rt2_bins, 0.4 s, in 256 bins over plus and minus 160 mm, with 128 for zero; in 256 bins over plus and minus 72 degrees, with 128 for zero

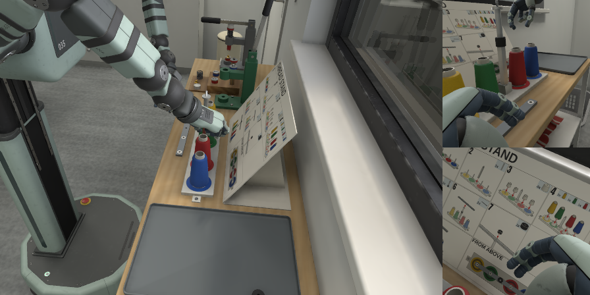R 518 -112 945, -7 47 -88, 100 3 -6, 39, tips 12 14 104, 20 65 105, 5 65 105, -8 34 55. L 335 151 841, -33 -66 -67, -84 53 -11, 49, tips 13 -7 105, 20 -67 106, 5 -71 105, -8 -34 56. Base. Camera 558 -787 1430, -1 78 -62, 100 6 7

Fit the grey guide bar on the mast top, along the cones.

0 139 54 84 132 119 119 134 128 128 128 128 128 128 128 128 128 128 128 128 138 123 130 138 192 138 142 128 125 128 128 128 128 128 131 128 128 128 128 128 128 128
